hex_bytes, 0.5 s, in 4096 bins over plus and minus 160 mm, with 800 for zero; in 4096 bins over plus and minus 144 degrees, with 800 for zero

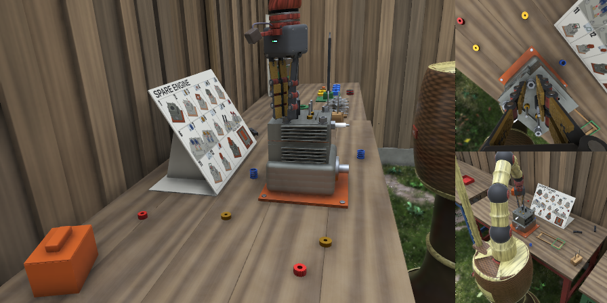R 121 175 762, 1 100 0, -51 0 86, 21. Base. Camera 381, -2 33 94, 100 7 0

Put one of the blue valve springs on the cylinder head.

60683C4597FE80279FBD2800800800
